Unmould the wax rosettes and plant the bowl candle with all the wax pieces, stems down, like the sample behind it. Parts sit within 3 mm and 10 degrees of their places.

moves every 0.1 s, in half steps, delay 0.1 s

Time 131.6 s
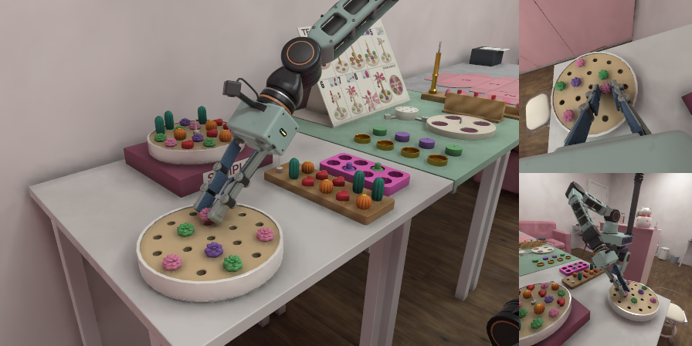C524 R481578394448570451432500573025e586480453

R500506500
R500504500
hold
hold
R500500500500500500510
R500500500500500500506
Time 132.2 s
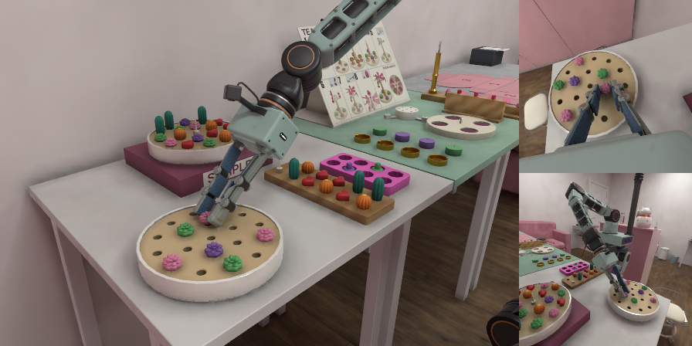C524 R481579394447570451432500573025e586480453

hold
hold
R500492500
R500474500
R512458508504500493500
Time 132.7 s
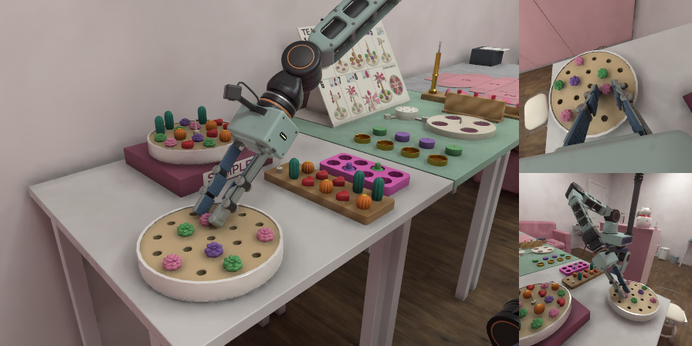C524 R481579394447570451432500573031e586480453

R531452526517498482500
R550456541527498470500
R566466552534500460500
R573476559539500457500e491404410
R573484564540500455500e484430414
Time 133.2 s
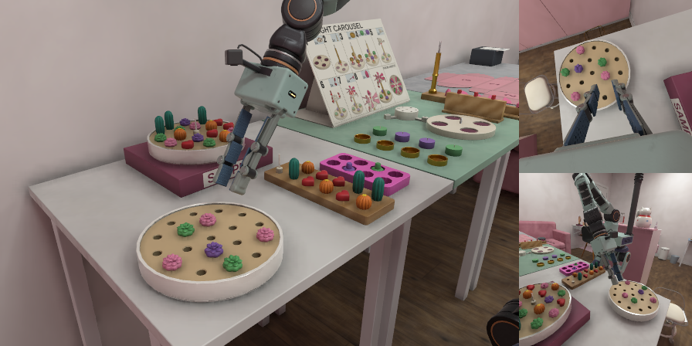C524 R491568403463586465432500573031e587456440

R574490565541500453500e476452418
R573494564540500455500
R574498565541500453500
R574502565541500453500
R573506564543500454500
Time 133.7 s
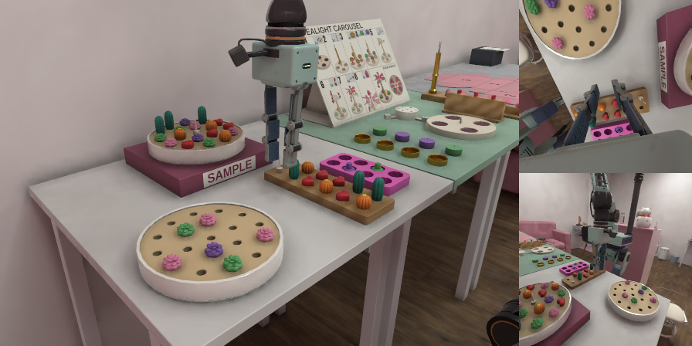C524 R511564420501600501432500573031e582444421

R573510564542500456500
R574514565540500455500
R576518566541500453500
R571522563539500457500
R564524555536498461500
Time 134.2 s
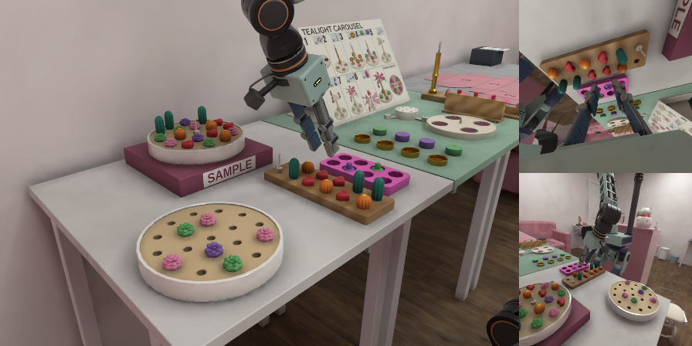C524 R531567438540584537432500574031e570451411

R553526546530498467500
R541526535524500475500
R528522524516500484500
R514516512507500493500
R505512503502500497500
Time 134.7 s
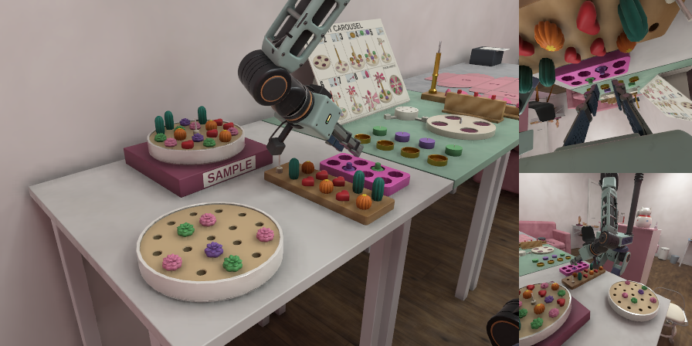C524 R543573449559560554432500574031e559465407

hold
hold
hold
hold
hold
R500510500500500500490
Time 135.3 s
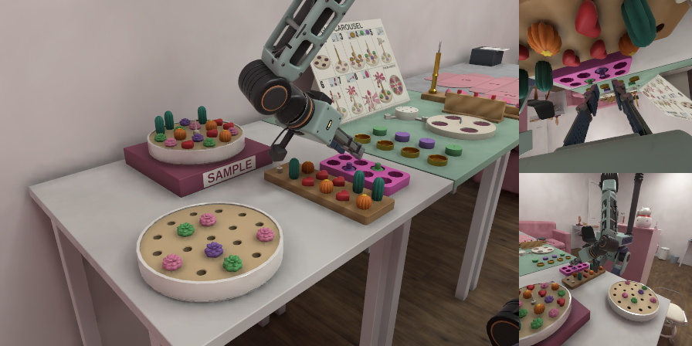C524 R544574450560558555432500573031e558467407

R500522500
R500526500
R500522500
R500516500
R500510500
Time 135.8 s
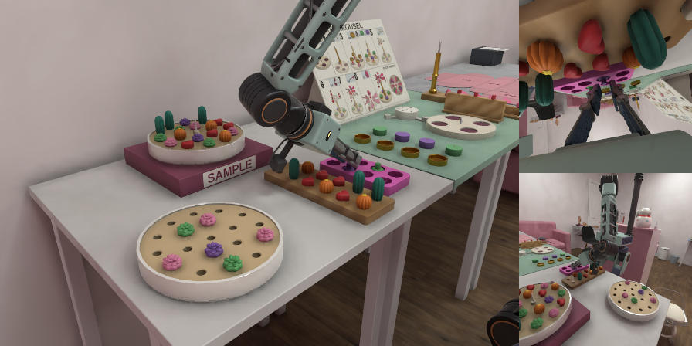C524 R544580450560558555432500574021e557470407

R500506500
hold
hold
hold
R498500499500500500487
hold
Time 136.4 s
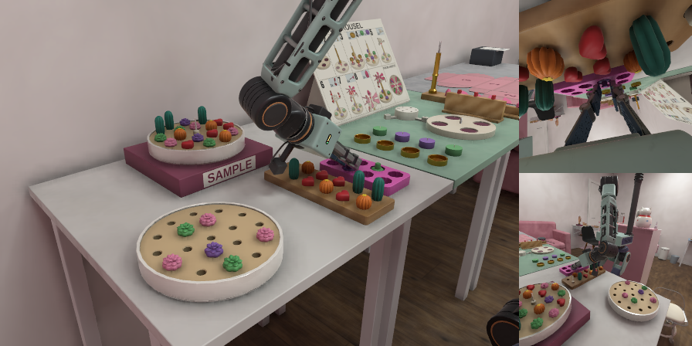C524 R544581450560558555432500573021e556472407

R500500500
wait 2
R500500500500500500497
R500500500500500500497
R500500500500500500497
R500500500500500500497
R500500500500500500497
R500500500500500500497
R500490500500500500497
R500474500500500500497e511480505
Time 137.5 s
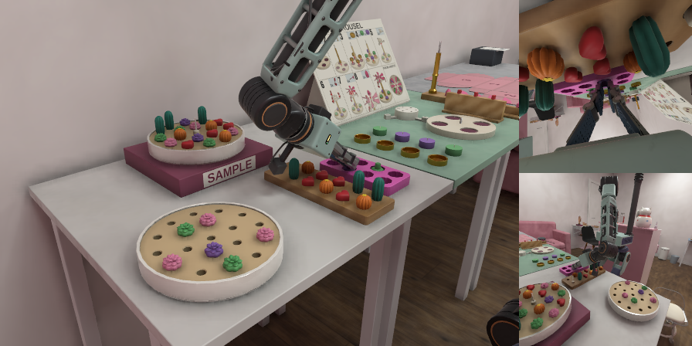C524 R544581450560558555432500573011e556472407

R497462491496500507497
R490458479486500517497
R485462465474500528500
R483474454466500535497
R480484450464500539497
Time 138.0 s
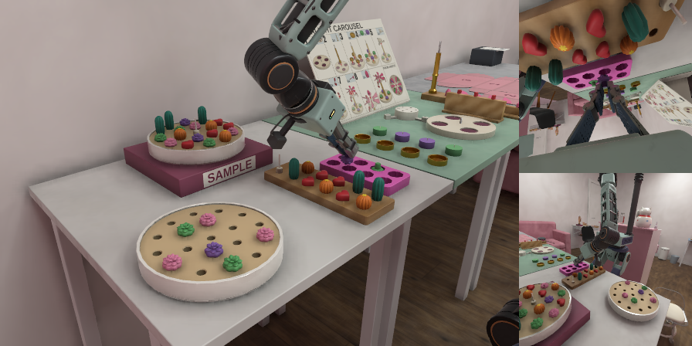C524 R542572446552570549432500573011e564457409

R477490448462502542497
R478496451460502541497
R479502452461500539500
R480506450463500540500
R479508449462500542497
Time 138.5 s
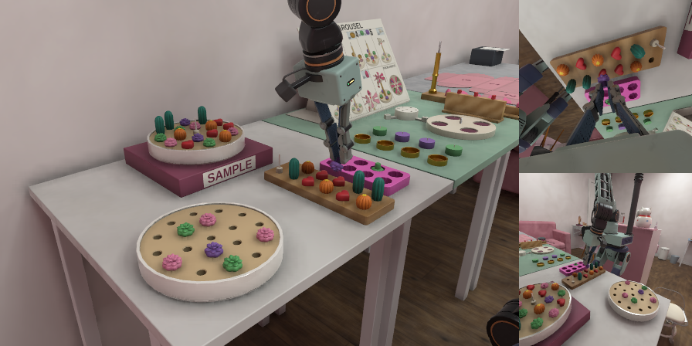C524 R537570433524594522432500573011e584440416

R479512452460500541497
R479518452460500541500
R480524450462502542500
R479528452462502542500
R480534455463500540500
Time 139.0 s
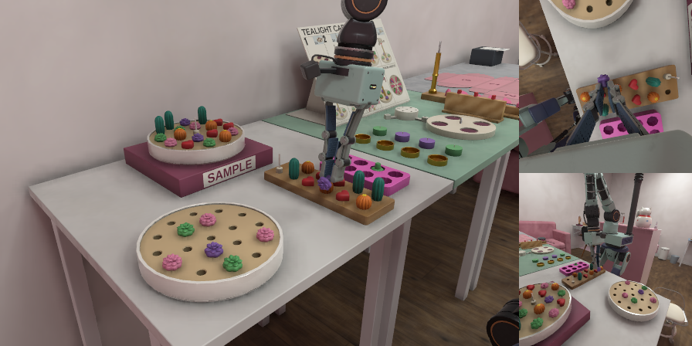C524 R532574418483597485432500573011e600438431

R483542462466500535500
R487544469475500526500
R492540483487500515500
R497530493494500505497
R499518497499500502497
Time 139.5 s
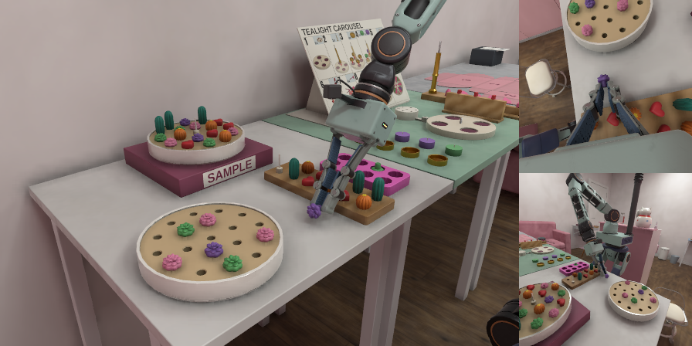C524 R528584409458582462432500573011e610460457

R500508500
R500502500500500500497
hold
R500502500500500500497
R500502500500500500497
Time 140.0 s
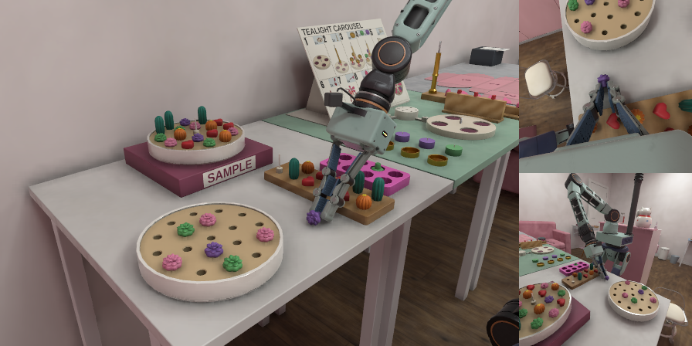C524 R528587408458582461432500573011e610463458

R500500500500500500497
R500500500501500498497
hold
hold
R500502500500500500526
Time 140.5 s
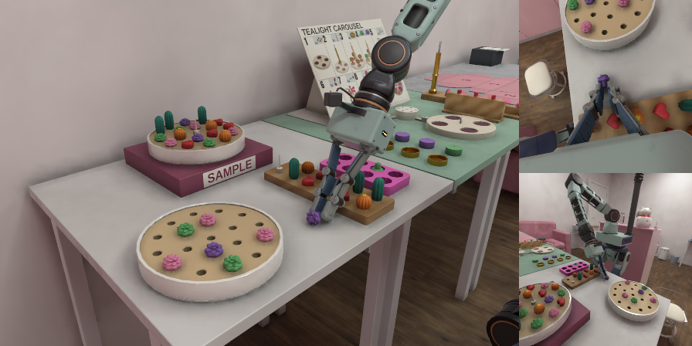C524 R528587408458582461432500573011e610462458

hold
hold
hold
hold
hold
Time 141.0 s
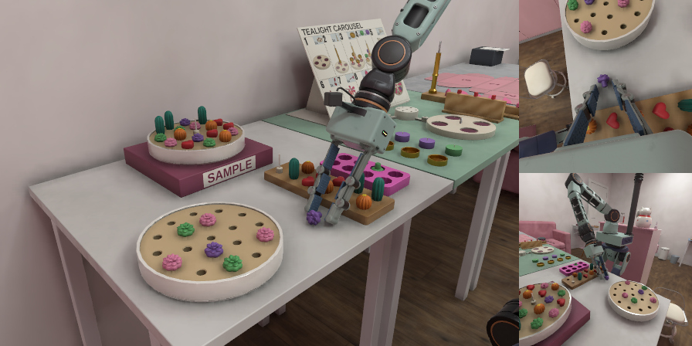C524 R528586409458582461432500573037e610462458

R499498497
R501484498
R498466499501500498500
R498464496512500486500
R494472491524500472500
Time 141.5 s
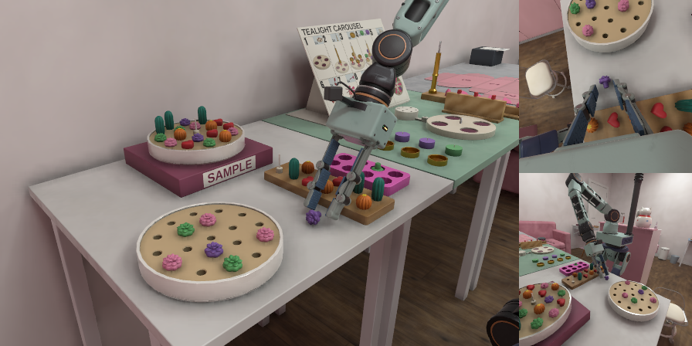C524 R528584408458582461432500573037e611459456

R490480486533500462500e402412366
R489482488538500458500e401436360
R488488489539500457500e405464365
R486490488540500455500e407492377
R486492488543500454500e409518392
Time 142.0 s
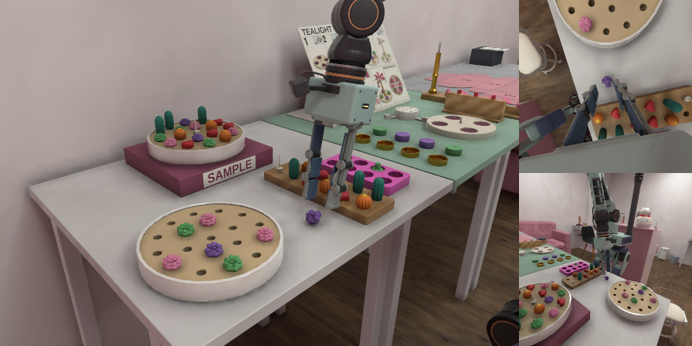C524 R526577406484598485432501573037e589440424

R486494488544500453500
R488500489544500453500
R488504489543498454500
R490506490540498459500
R491510492535500463500
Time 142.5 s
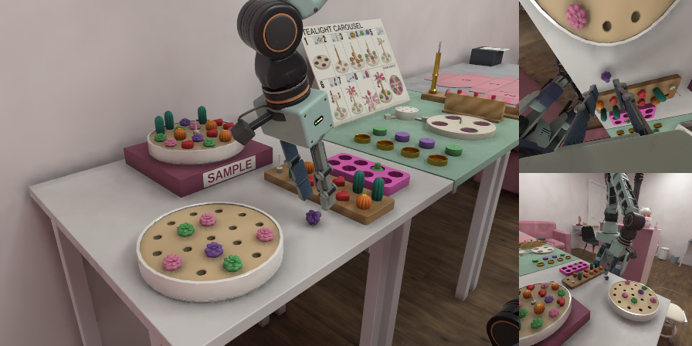C524 R522576403526594523432501574037e564453399

R495512494527500470500
R496512495523500477500
R498510499515500486500
R498510499507498493500
R500506500504498498500
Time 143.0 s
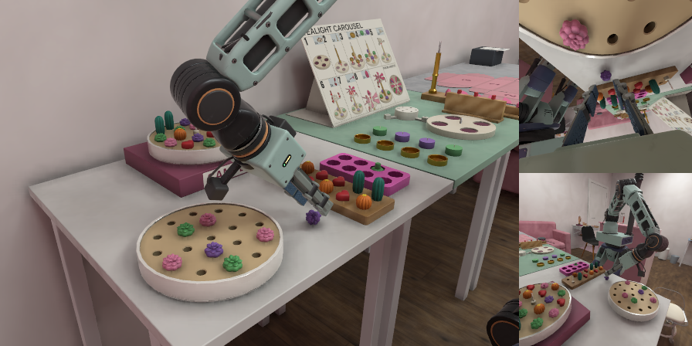C524 R520578401551572547432500574037e552474385

R500502500501500498500
hold
hold
hold
R498512503500498500500
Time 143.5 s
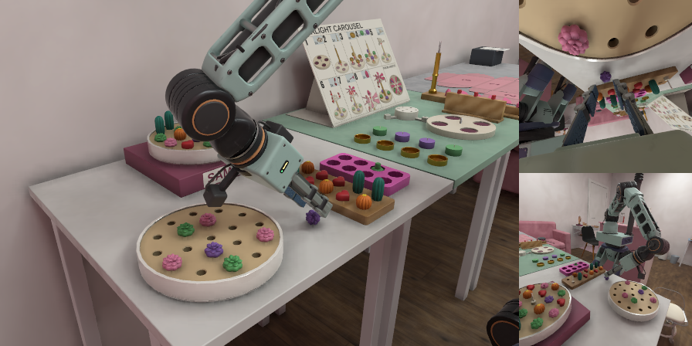C524 R520579401552571548432500574037e551476384

R496524507500496500500
R497528505
R497524501
R498520499
R499514502
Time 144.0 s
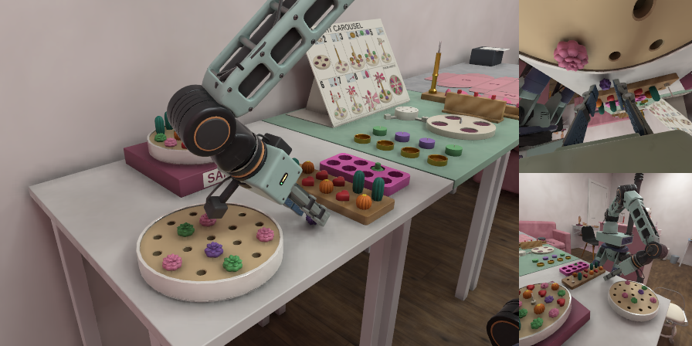C524 R519584402551571549431500572037e550480384

R502508501
R500504500
R500502500
hold
R500502500
hold
R500502500499498502483
hold
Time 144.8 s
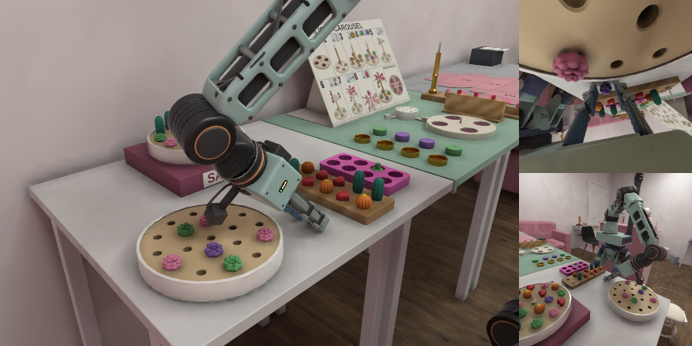C524 R519586402551571549431500572037e549481384

R500502500500500500500
hold
hold
hold
R500502500500500500493
R500502500500500500504
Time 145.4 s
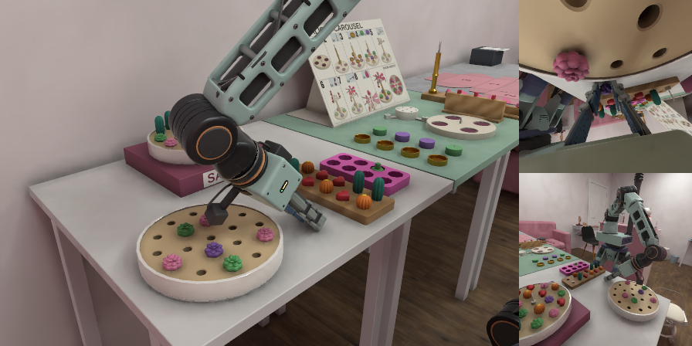C524 R519586402551571549430500572025e549481384

hold
hold
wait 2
R493488500495504504500
R486476500490508510500
R474470502485514519500
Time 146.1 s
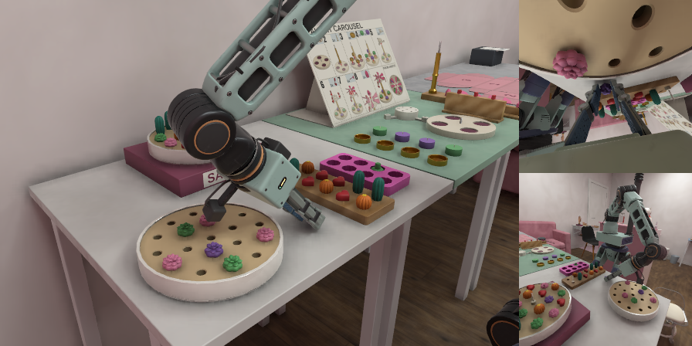C524 R518584402550573547432500573025e550480385

R466470504478522526500
R456472504475528534500
R452474503473530540500
R447474503475530544500
R450478502477530545500
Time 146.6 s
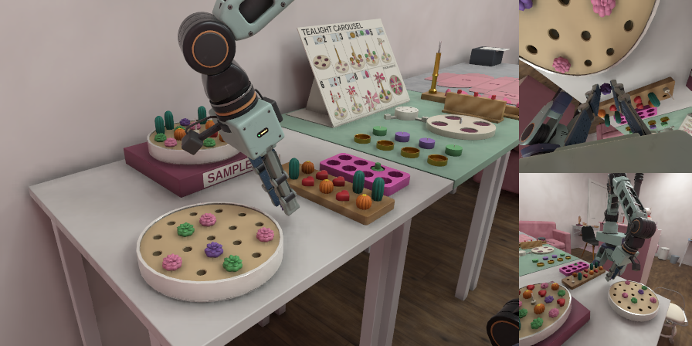C524 R507577403532593519450500587025e556466397

R453482502480530544500
R451484501482530548500
R452486499485530548500
R453488497486530549500
R452490496491530549500
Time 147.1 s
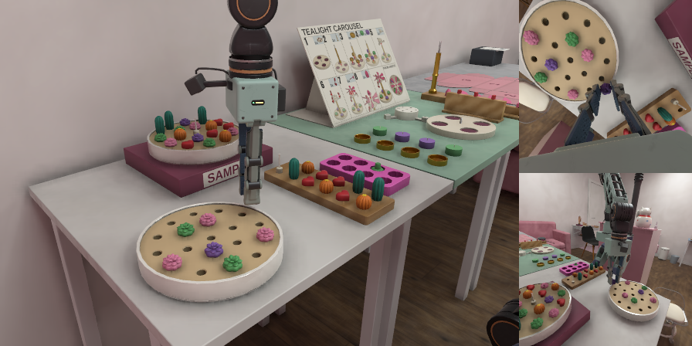C524 R495573403496600499475500597025e568451408

R452494496495532550500
R451498493498532549500
R455502491501528549500
R458504491503526546500
R462502491505524539500
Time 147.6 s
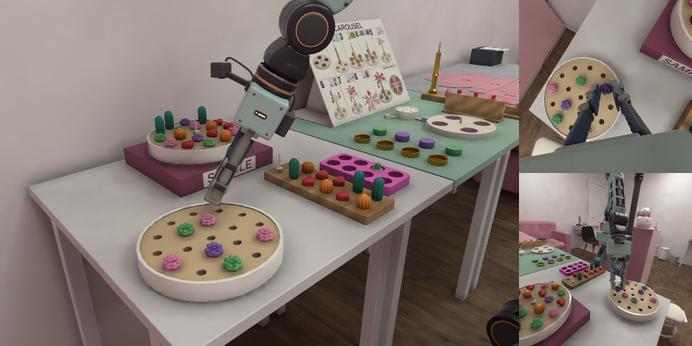C524 R482572401448585503506501600025e573443399

R469502496506520531500
R475506498506516523500
R484508499504510515500
R492508497503504507500
R497506498
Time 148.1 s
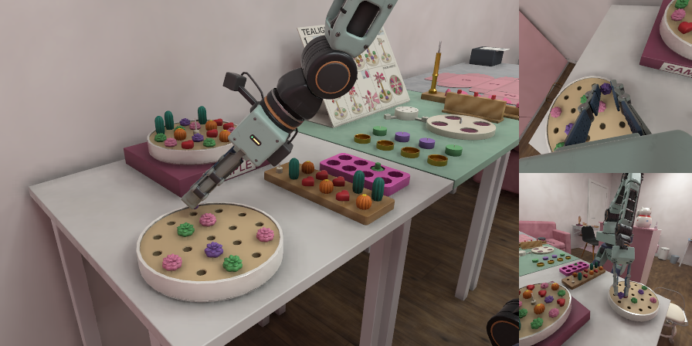C524 R475573400431571513520501598025e567448374

hold
hold
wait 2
R498502503502502501500
R494506505
R495512504
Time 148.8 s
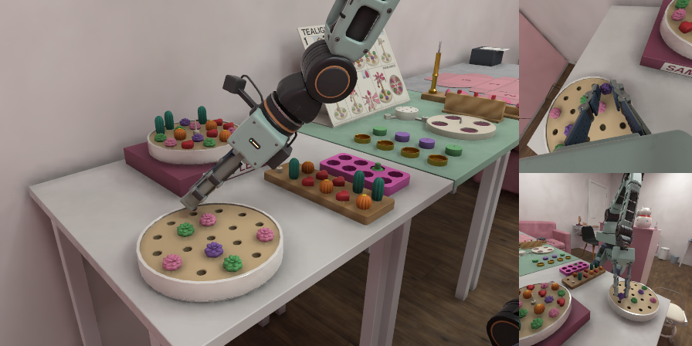C524 R475573400431570515521500598025e566450372

R498518503
R500518500
R500514500
R500510500
R500506500
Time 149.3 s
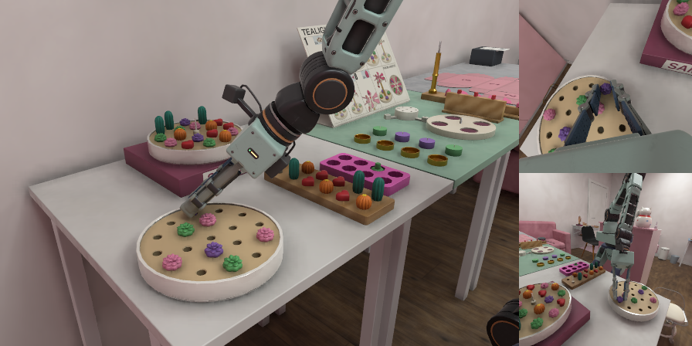C524 R474577400431570515521500598025e564453372

hold
R500502500
hold
hold
R500502500500500500510
R500502500500500500506
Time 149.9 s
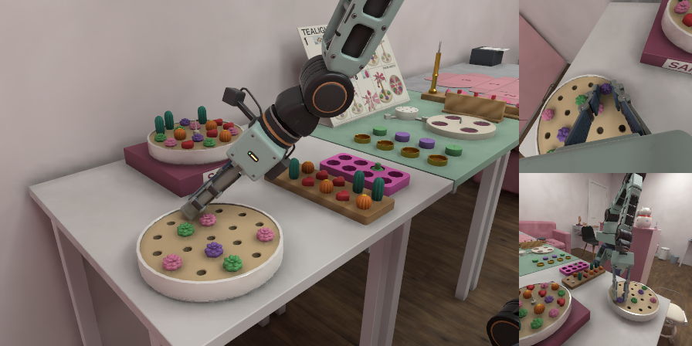C524 R474578401430570515521500598026e563453372

hold
hold
R500494500
R500478500
R509462511498500496500
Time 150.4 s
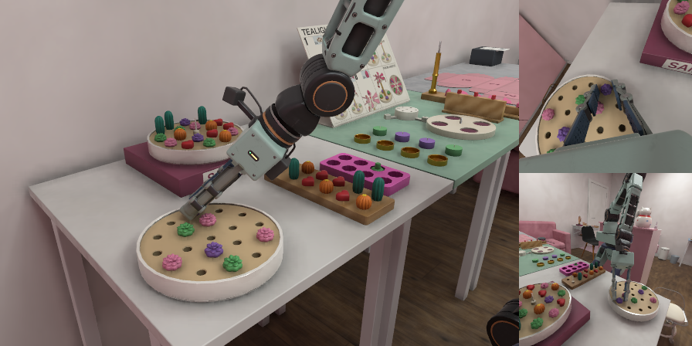C524 R474578401430570515521499598031e564453371

R530458530497498486500
R551464549496496478500
R565472561493496471500
R572480568493496468500
R574486572493496468500
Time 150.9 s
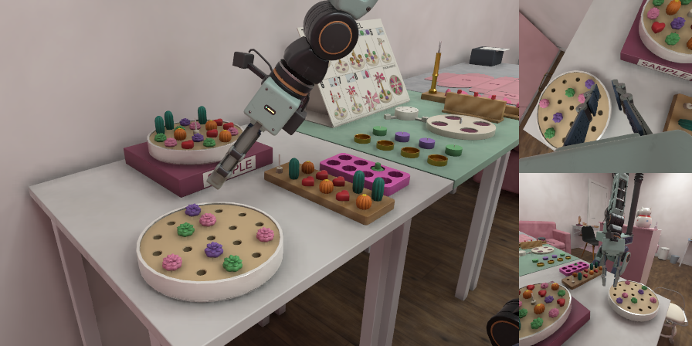C524 R486568412444582511519499598031e573441388

R576490576492496466500
R578494577493496464500
R579498576493496464500
R579504573492496466500
R576508573492496466500
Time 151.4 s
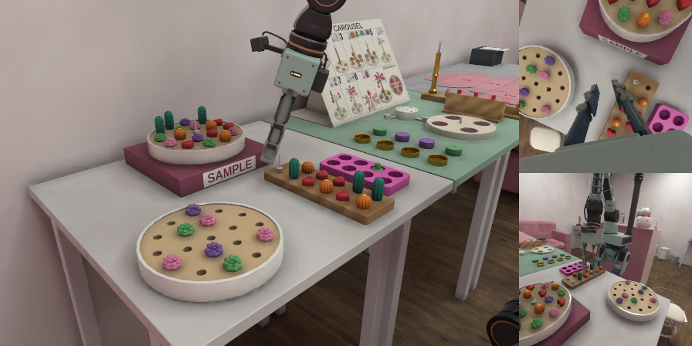C524 R507567432473596505516499599031e587438417

R567512565493496468500
R556516553496496473500
R544518542497498479500
R530518527497500486500
R516514516500500493500
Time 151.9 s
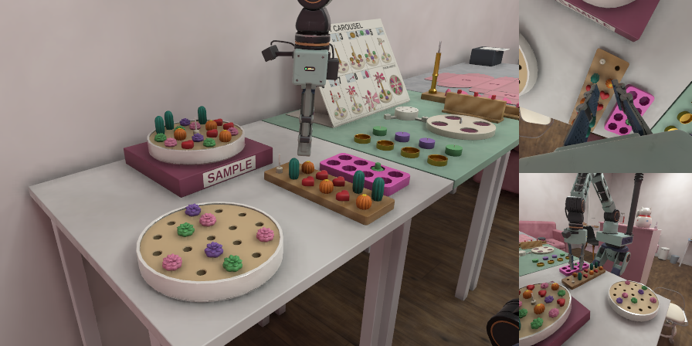C524 R522570447496600500513501599031e589443428

R505510506
hold
hold
hold
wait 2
R500514500
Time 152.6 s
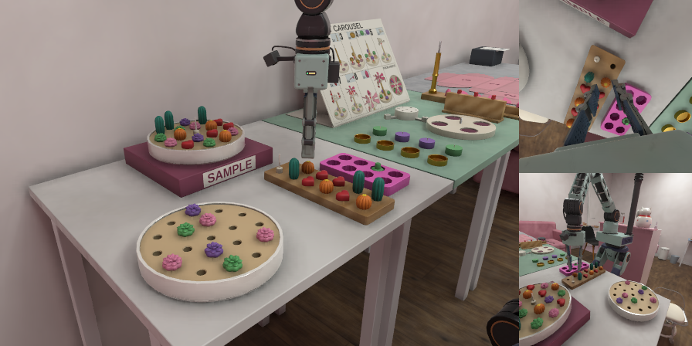C524 R524572449499600500513500599031e588445430

R499528502
R499536502498500499500
R500534500
R500530500
R500520500
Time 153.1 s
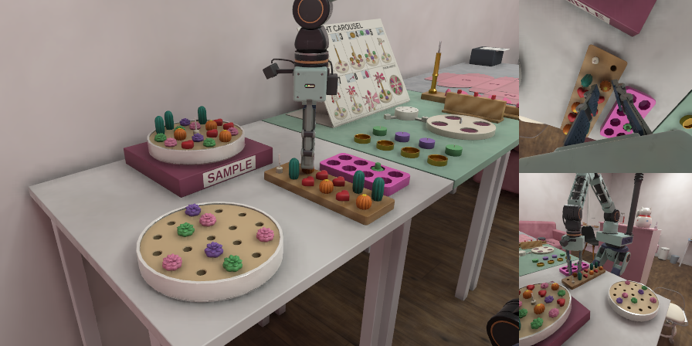C524 R524579449500600499513501599031e585449432

R500510500
hold
hold
hold
R500500500500500500489
hold
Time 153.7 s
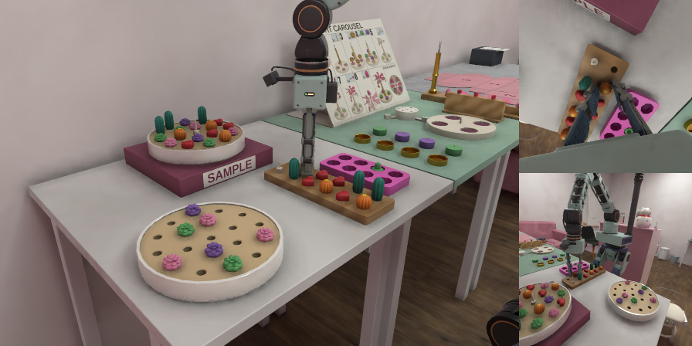C524 R524582449500600499513501599031e584450432

hold
hold
hold
R500500500500500500494
hold
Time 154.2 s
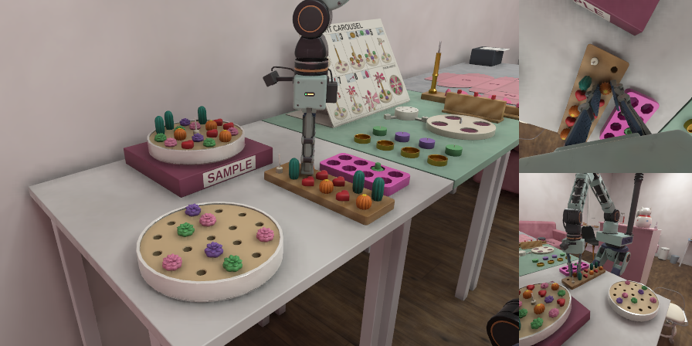C524 R524582449500600499513501599024e584450432

hold
R500482500
R498462499
R496440492500502500500
R488426482500506500500
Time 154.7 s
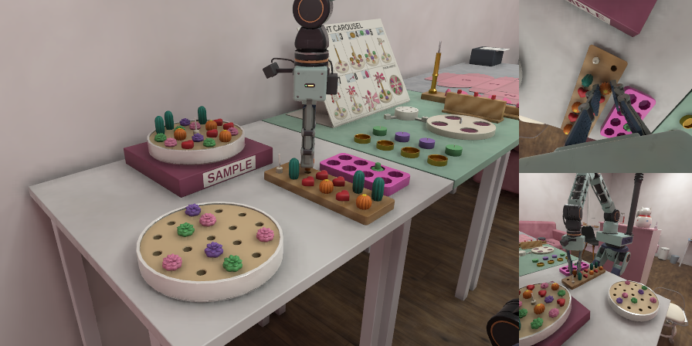C524 R524578449500600499513501599024e586448431

R472420459501516498500
R456430436501524498500
R443448420499530497500
R439464412498532499500
R436478408500534500500
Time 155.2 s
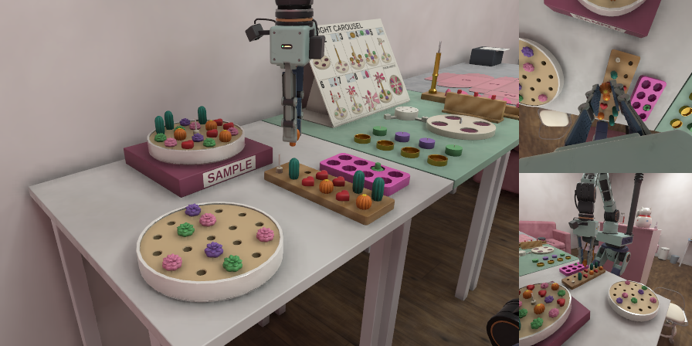C524 R513558433500600500533500595024e586440419

R434486405500536500500
R434496405500536500500e458520459
R433502403499536502500
R436506408499536502500
R436510408499536502500
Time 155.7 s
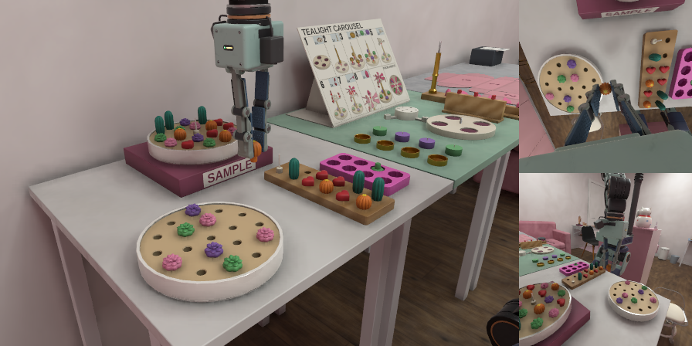C524 R495556407500600500562500578024e574444406

R435516407500534500500
R436522408500534500500
R442524417499532502500
R451526430501526503500
R464526449501520503500
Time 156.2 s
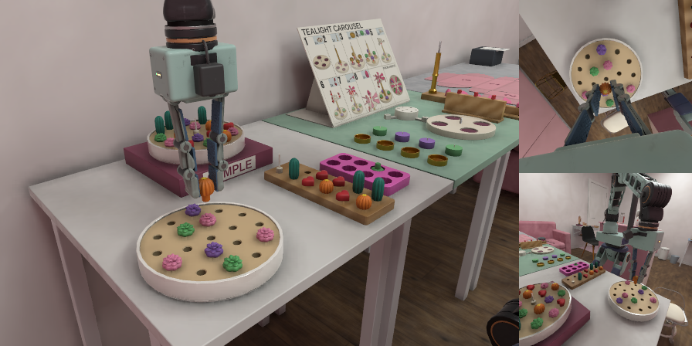C524 R479561383501600500584500555024e560457391

R473526462499514502500
R485518480499508502500
R494512491
R498506499
R500502500500500500500
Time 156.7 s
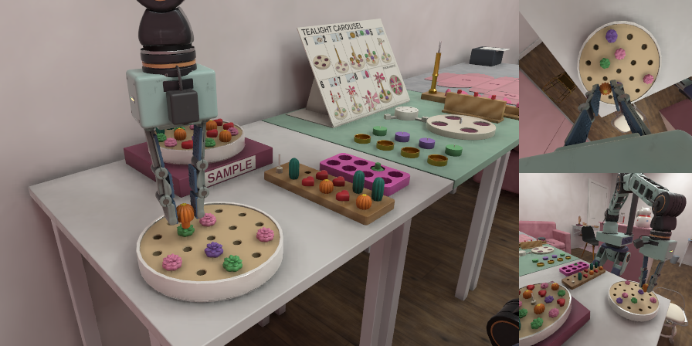C524 R474566375500600500588500547024e556465385

hold
R500500500
hold
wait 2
R499516502
R498534503
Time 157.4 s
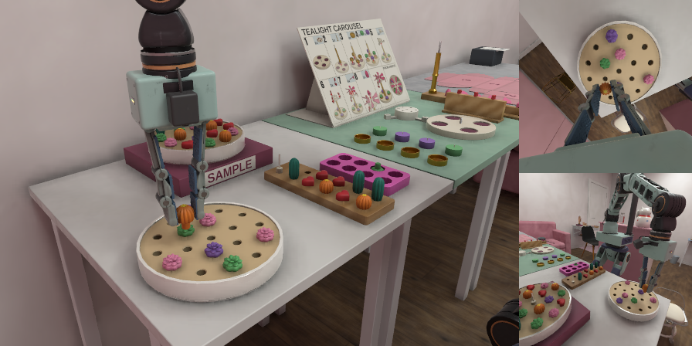C524 R474566375500600500588500547024e555465385

R498542503
R499538502
R500528500
R500518500
R500512500
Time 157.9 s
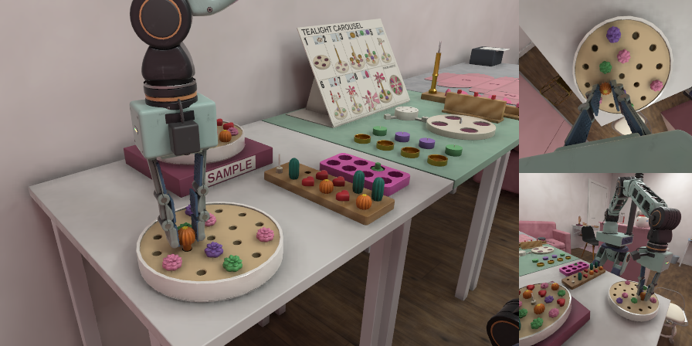C524 R473575376500600500588500547024e553470385

R501508498
R501506498
R500506500
hold
hold
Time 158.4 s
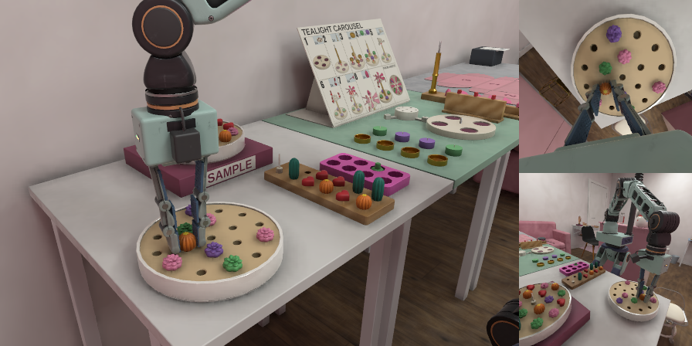C524 R473578376500600500588500547024e553471385

hold
R500500500500498500510
R500500500500498500506
hold
hold
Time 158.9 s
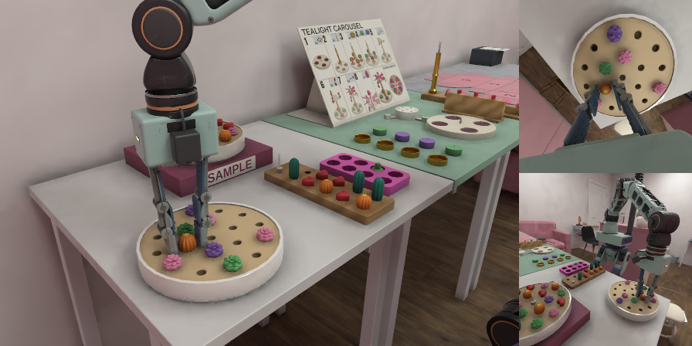C524 R473578376500600500588500547031e553472385

R500496500
R500482500
R503466502498500499500
R519452518495492497500
R542448538488484492500
